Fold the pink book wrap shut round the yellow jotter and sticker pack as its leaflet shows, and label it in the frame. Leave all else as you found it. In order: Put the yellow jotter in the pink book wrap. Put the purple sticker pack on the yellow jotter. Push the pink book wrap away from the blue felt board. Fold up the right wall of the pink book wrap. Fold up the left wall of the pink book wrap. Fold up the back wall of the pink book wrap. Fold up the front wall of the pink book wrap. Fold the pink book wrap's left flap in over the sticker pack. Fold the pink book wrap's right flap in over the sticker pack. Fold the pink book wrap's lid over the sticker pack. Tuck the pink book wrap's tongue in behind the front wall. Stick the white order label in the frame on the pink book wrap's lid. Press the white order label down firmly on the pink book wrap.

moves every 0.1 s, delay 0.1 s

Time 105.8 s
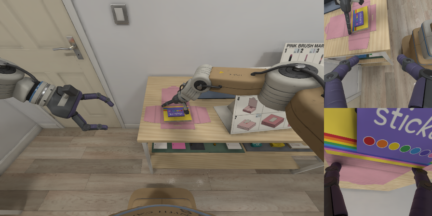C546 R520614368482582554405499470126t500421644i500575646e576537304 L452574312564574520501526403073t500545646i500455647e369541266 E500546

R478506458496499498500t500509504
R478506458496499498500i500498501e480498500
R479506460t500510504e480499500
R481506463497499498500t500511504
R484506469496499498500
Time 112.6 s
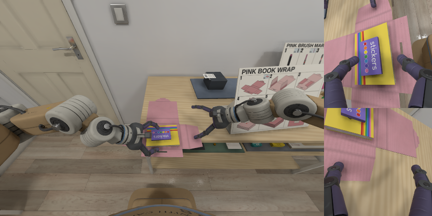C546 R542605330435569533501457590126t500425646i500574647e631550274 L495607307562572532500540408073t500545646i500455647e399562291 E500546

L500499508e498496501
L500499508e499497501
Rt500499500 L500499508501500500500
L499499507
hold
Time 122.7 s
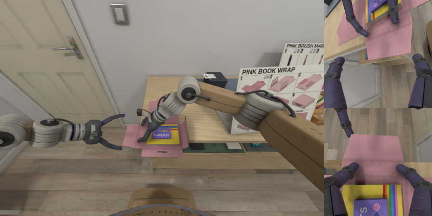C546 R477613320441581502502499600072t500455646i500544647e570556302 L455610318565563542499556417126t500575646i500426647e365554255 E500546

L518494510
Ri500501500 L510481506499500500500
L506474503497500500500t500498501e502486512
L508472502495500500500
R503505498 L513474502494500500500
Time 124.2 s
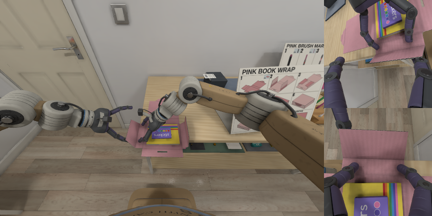C546 R479612320441581502502499600074t500455646i500545647e571556302 L463600322565567537498550413126t500574647i500426647e372551268 E500546

R539474495500500494500i500499500 L504514498
R549484493499500491500t500500499e528480501 L505513498501500500500
R552492493499500491500 L509509497502500500500
R552500494499500492500e535487495 L511507497504500500500
R548508495e537493492 L511506497504500500500
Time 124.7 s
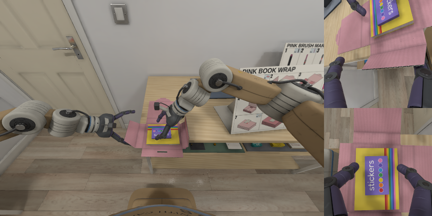C546 R500603318450587502502499600073t500455646i500545647e584548303 L466607321565566538498552414126t500575647i500426647e372556268 E500546

R538513497e530500492 L511505497503500500500
R523515498 L512501497503499500500
R512514499 L512499498503499500500
R507513499 L512499498503500500500
R504510499 L509495499501500500500t500500499
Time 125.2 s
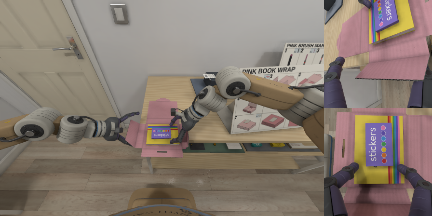C546 R513610317452588502502499600073t500455646i500544647e597549299 L471609321565563542499556417126t500575647i500426647e374560270 E500546

R504509498 L505487500497500500500
R504509498499500498500t500500501 L506481502493500500500
L510481503491500500500
L515486504490499500500t500499500
L519492503490499500500t500498501
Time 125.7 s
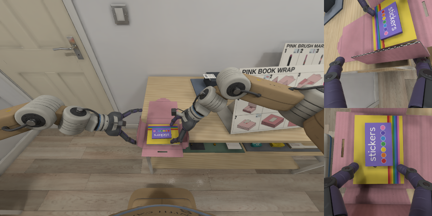C546 R514610318452588502502499600073t500455646i500544646e598549299 L475603322565567536498549413126t500576645i500426647e378557276 E500546

L509495501e508492511
L489495500500500500500
Rt500501501 L471494498504500500500t500497502
L464493498504500500500t500497501
R503503498 L468484498t500499500
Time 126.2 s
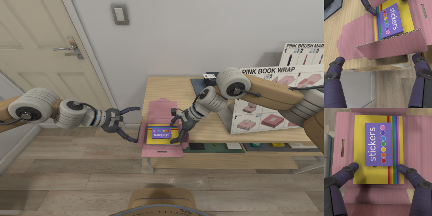C546 R514610318452587501502499600073t500455646i500544646e598549299 L471601322565568534498547412126t500574646i500426647e377553276 E500546

R501493498i500500501 L476470498496500500500t500501500
R499482498 L484458498491500500500
R496473499 L490452498488500501500t500501500
R496477498 L493460497490500501500
R498489498t500499499 L498480497
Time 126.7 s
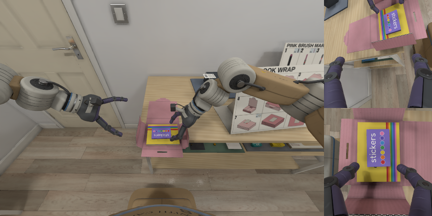C546 R513603317453588501502500600073t500456647i500545647e596545300 L460584321565571527498537407126t500574647i500426647e371543270 E500546

R500496499 L500494499
hold
hold
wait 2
R502499498
hold
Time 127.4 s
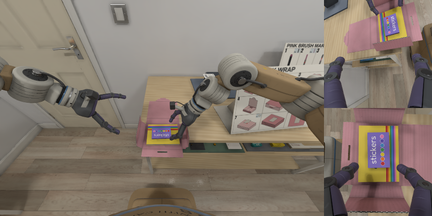C546 R512601317453588501502500600073t500455646i500545647e595544300 L459581321565572525498534406126t500574646i500426647e372540271 E500546

R502499499
hold
hold
R493502497503500503500t500494500i500506499 L504501518500498497500t500495500i500506500
R486506495506499505500t500491500i500510499 L508503538501496494500t500488500i500512500
R483509494508499505500 L510505547501496493500e516508520
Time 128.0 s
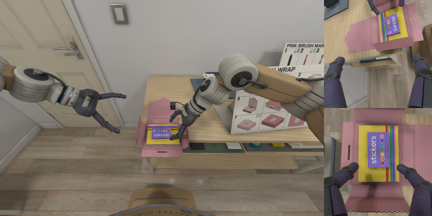C546 R512602317452588502502498600075t500454646i500545647e596545300 L460581324565571526500534406126t500573647i500427647e373541272 E500546

R484509494508499505500t500495500 L510505548502496493500t500491499i500510499e517508519
R489510494506500504500i500502500 L509503548502495493500t500494499i500511499e519508520
R495511496 L509505547502495493500t500494500i500511500e521509520
R500512497501500501500 L509510543502495494500t500494500i500512500
R503512498 L510517538502496495500t500493500i500506500
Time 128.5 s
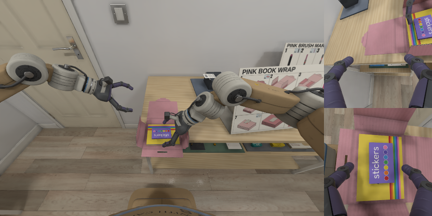C546 R505607315446583511501488599092t500445646i500554646e595552299 L464584348572562531510535407096t500558646i500446646e382545282 E500546

R504512498 L510526526502497496500t500493500i500505500
R504510499 L508534514t500492500i500504500
R502506499 L507539507t500498500i500502500
L507538504t500494500i500516499
L511531503t500499500i500502500
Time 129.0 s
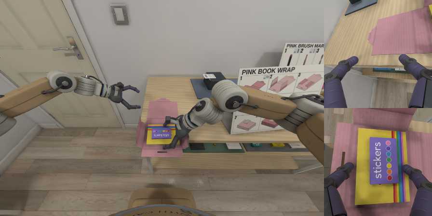C546 R505612315445583511501488599093t500445646i500555646e596556298 L469599361574557535515536408078t500548646i500454647e390554288 E500546

Ri500499501 L515523501t500497500
R502505497504500499500 L511511500t500495500i500506500
R502505496508500499500 Lt500482498i500526495
R502505495510500499500t500500501 L501499499t500500499i500497500
R501505495510500499500 Lt500505500
